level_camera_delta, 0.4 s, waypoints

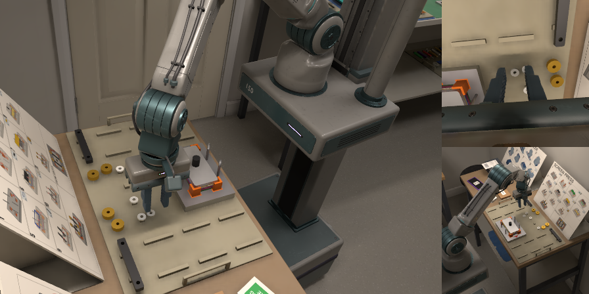R -37 665 566, 0 100 0, -89 0 -45, 26. Base. Camera 746, 9 66 75, 99 -14 0

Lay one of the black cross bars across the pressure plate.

R457526416499500501500 B500500500
